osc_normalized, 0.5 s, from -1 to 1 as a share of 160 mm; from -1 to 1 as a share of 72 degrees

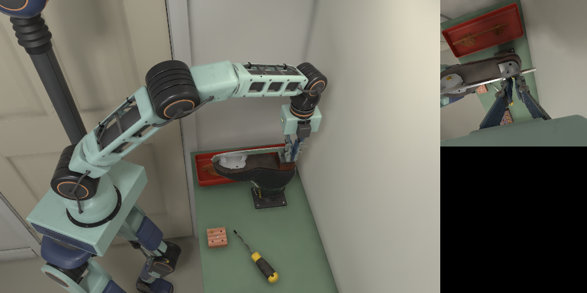R 506 339 1045, 0 -1 -100, 89 46 0, 8. Base. Camera 542 -382 1891, -22 61 -76, 94 34 0

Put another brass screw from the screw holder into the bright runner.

[-0.001, -0.001, -0.015, 0.000, 0.000, 0.000, 0.74, 0.000, 0.000, 0.000]
